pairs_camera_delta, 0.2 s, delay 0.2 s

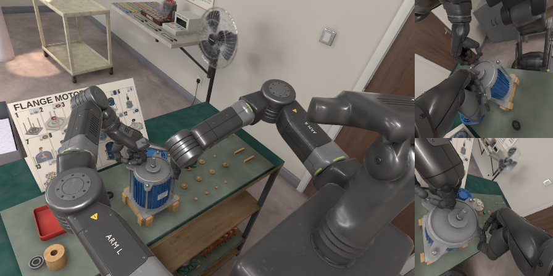R -93 106 839, -17 76 63, 9 -62 78, 0, tips 18 35 107, 19 57 108, 6 44 74, -10 40 66, -21 39 59. L -234 80 833, -16 76 63, -99 -13 -10, 0, tips 17 -36 107, 19 -57 109, 6 -43 74, -10 -41 65, -22 -39 59. Base. Camera 1664, 17 -76 -62

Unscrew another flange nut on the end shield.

R: position x=+0 y=-1 z=+2 rotation rx=+1.8 ry=-10.4 rz=-8.6 grip=-1 thumb thumb_x=+0 thumb_y=+2 thumb_z=-2 index index_x=+0 index_y=-3 index_z=-2 middle middle_x=+0 middle_y=+0 middle_z=-3 ring ring_x=+0 ring_y=+1 ring_z=-2 little little_x=+0 little_y=+1 little_z=-2 | L: position x=+0 y=+0 z=+2 rotation rx=+2.2 ry=-10.9 rz=-8.5 thumb thumb_x=+1 thumb_y=-1 thumb_z=-3 index index_x=+0 index_y=+3 index_z=-3 middle middle_x=+0 middle_y=+0 middle_z=-2 ring ring_x=+0 ring_y=+0 ring_z=-3 little little_x=+1 little_y=+0 little_z=-2 | base forward=+0 left=+0 turn_left=+0.0
